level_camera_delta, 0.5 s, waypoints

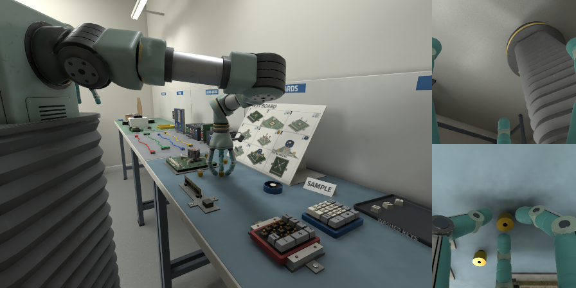R 18 276 758, 0 100 0, -2 0 -100, 32, tips 0 -24 146, 21 12 147, -21 12 147. L -554 17 861, 0 100 0, 100 0 -1, 142, tips 0 82 147, 71 -41 147, -71 -41 147. Base. Camera 300, 0 22 97, 100 1 0

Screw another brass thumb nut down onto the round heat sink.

R500505500500500500501i500500500m500500500 L500500500500500500500 B500500500
